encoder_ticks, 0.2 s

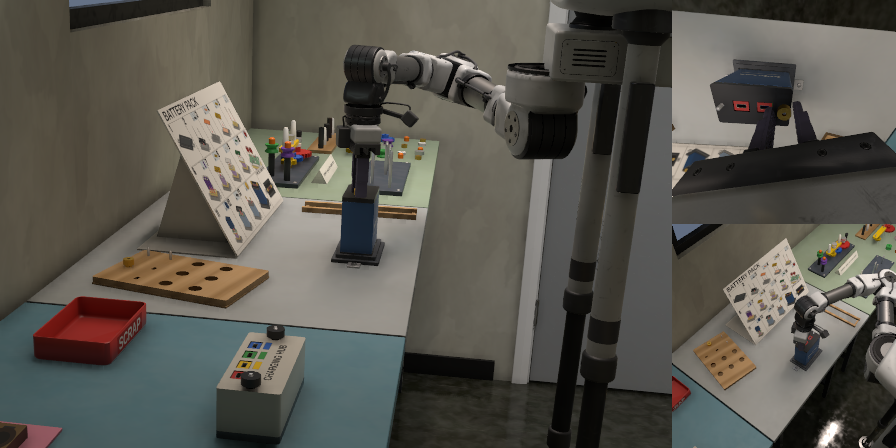R joints 69 95 -74 138 -75 97 -127, 552 5 138, 0 1 -100, -30 95 0, 25. Torso joints 589. Base. Camera 381 1662 548, 12 -95 -28, -99 -14 4
2830,3125,1206,3617,1195,3149,607,25,589,0,0,2048

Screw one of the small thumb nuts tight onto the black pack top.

2816,3087,1220,3616,1181,3189,272,25,589,0,0,2048
